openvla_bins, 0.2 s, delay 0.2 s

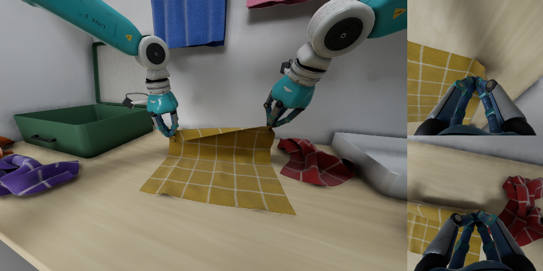R 188 -39 398, -10 61 78, 63 65 -43, 0, tips 0 -5 122, 5 0 123, 0 7 126, -6 0 127. L -107 -9 451, 7 85 53, -82 -25 51, 0, tips 0 5 125, 4 0 124, 0 -5 122, -8 0 124. Base. Head 4 20. Camera 1035, 0 -94 -34

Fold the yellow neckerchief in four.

124 140 110 125 128 127 0 128 128 128 128 128 128 128 128 128 128 128 128 125 134 116 127 130 130 0 128 128 128 128 128 128 128 128 128 128 128 128 128 128 128 128 128
